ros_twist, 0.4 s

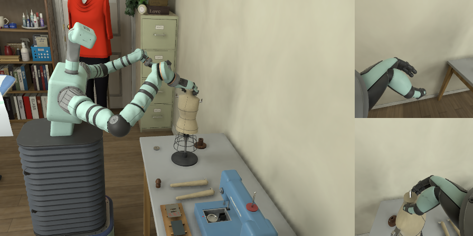R 604 -276 379, 36 59 -72, 86 -51 2, 31, tips 12 17 104, 17 59 105, 3 62 106. L 577 373 242, 12 -66 -75, -98 -18 0, 44, tips 13 -11 104, 18 -67 106, 3 -68 106. Base. Camera 231 -1526 860, 22 87 -43, 97 -22 6

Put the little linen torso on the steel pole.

right_twist: {linear: {x: -0.002, y: 0.001, z: -0.022}, angular: {x: 0.00, y: 0.00, z: 0.00}}
right_gripper: {position: 0.016}
right_thumb: {thumb_x: 0.000, thumb_y: 0.000, thumb_z: 0.000}
right_index: {index_x: 0.000, index_y: 0.000, index_z: 0.000}
right_middle: {middle_x: 0.000, middle_y: 0.000, middle_z: 0.000}
left_twist: {linear: {x: 0.000, y: 0.000, z: 0.000}, angular: {x: 0.00, y: 0.00, z: 0.00}}
left_gripper: {position: 0.044}
left_thumb: {thumb_x: 0.000, thumb_y: 0.000, thumb_z: 0.000}
left_index: {index_x: 0.000, index_y: 0.000, index_z: 0.000}
left_middle: {middle_x: 0.000, middle_y: 0.000, middle_z: 0.000}
cmd_vel: {linear: {x: 0.000, y: 0.000}, angular: {z: 0.000}}
